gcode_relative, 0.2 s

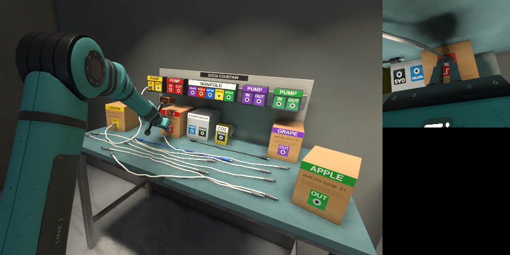R 976 136 835, 77 -13 -63, 17 99 0, 13. Base. Camera 8 -289 1198, 91 27 -31, 30 -95 6

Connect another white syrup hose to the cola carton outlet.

G91 G1 X8.5 Y-0.3 Z-0.4 A-6.7 B0.7 C-0.2 S0.3
M100 (base) 0.0 0.1 0.1
